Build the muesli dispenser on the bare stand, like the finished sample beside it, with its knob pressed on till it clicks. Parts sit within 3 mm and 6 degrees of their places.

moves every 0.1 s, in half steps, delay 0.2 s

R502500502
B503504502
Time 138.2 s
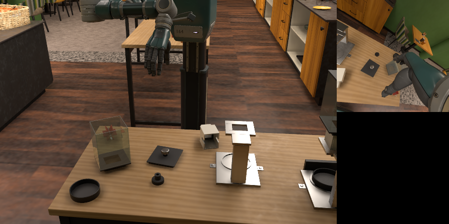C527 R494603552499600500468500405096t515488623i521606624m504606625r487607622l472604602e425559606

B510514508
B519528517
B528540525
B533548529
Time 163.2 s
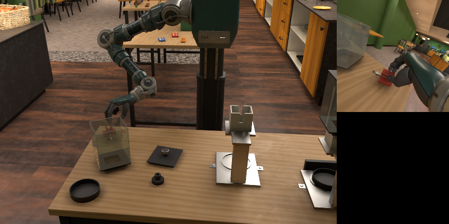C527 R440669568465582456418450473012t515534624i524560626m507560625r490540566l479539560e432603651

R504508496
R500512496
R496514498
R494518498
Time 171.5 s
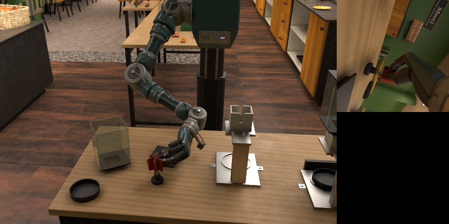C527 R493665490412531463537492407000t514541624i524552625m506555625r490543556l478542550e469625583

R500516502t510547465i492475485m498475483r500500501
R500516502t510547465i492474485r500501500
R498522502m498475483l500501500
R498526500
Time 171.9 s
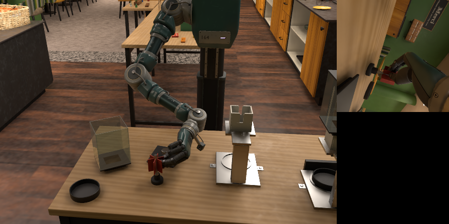C527 R493666490412531463537492407000t514542623i524552625m506554625r490542557l478541551e469625583

R496530500t511546466
R496534502
hold
R496532504
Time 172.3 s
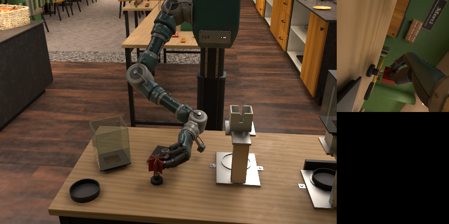C527 R494668490412530462537491407000t512542623i523552625m506554625r490543556l478542551e471626583

hold
hold
R496520504t511541473i494476487m498478486r500500499l500500499
R496510504t510535480i495480490m499481489
R498498504t508529486i496483492m499485492
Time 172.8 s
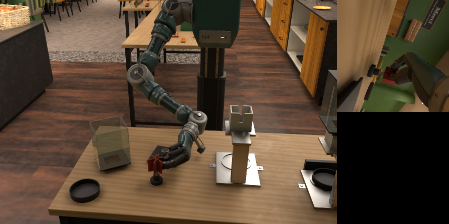C527 R493668490412530462537490408000t510543622i523552625m506554625r490543556l478542551e471626583

R500484504t507524489i496486494m499487493
R502464504t506522490i496487494m500489494
R504446504t505520491i497488495e483480491
R504448504t505519492i498489495m501490494
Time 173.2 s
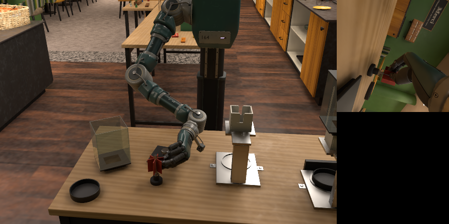C527 R493667490413531463537492407000t512542623i524552626m504554625r490543556l478542550e470626584

R502458502t505518493i498490496m500490495
R502476502t504517493
Rt504517494i499491497
Rt504516494m500491495
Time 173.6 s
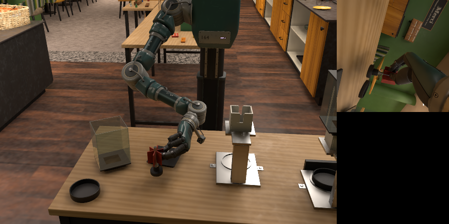C527 R493658490413531463537492407000t512541623i523552625m506555625r490543556l478542550e466623583

Ri498492497
hold
R506490502498498498500
R512474501497494492500
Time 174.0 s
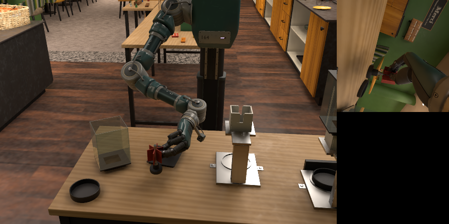C527 R493657490413531463537493407000t512541624i525551626m507555625r490543556l478542550e466622583

R522446502495486482500t503516494i498493497
R536416503494474470500
R542396503493464462500e441456512
R544392503495460456500e435448515
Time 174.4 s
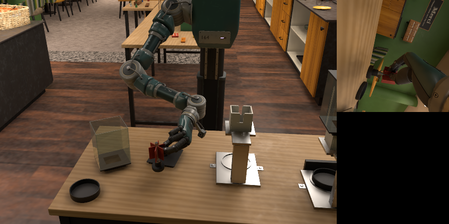C527 R495654490415534460539490408000t512541624i524552626m507555625r490543556l478542550e464621583

R540396503499458454500
R540402503503458454500
R536406505507458453500
R536412505509458453500
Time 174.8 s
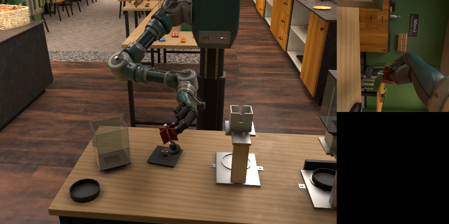C527 R505633490443555439557472422000t512541624i524552625m507555625r490543556l478542550e452612586

R537416507513458453500e455430511
R539418507515458455500e458420505
R537422509517458459500e466416500
R535432512519462463500e474412496
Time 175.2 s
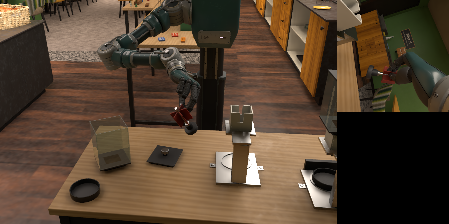C527 R513616491482571432565457438000t512541623i524552625m507555625r490543556l478542550e442601589

R533440514522466466500e479408493
R531450514520470473500
R527456514518474477500e495446492
R527462514518476477500e503490492
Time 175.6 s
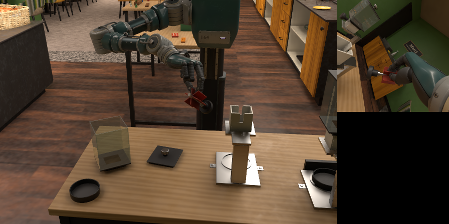C527 R522603493519579442568447449000t512541623i524551625m507555625r490543556l478542550e437583589

R536462522524472474500e515522483
R550458531530464472500i498494498e524540474
R567464539534458470500
R581482538538456471500
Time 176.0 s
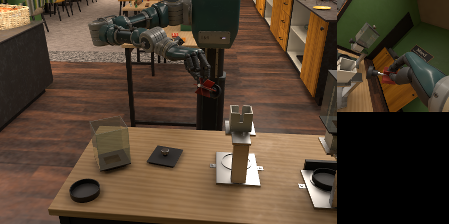C527 R528595496541581458567442453000t512541623i524551625m507555625r490543556l478542550e437578586

R586514530540458473500
R588544520542458477500
R581576510543460481500
R573594505539462485500e593560451
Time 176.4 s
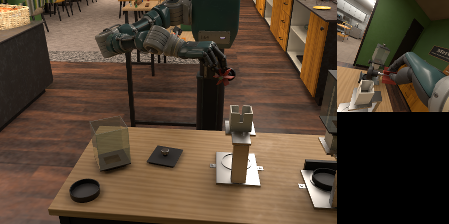C527 R543591504564577494568440458000t512541623i524552626m507555625r490543556l478542550e447588577

R550590502529472490500e574546467
R526568504516486495500
R506538504506496500500
R500514504
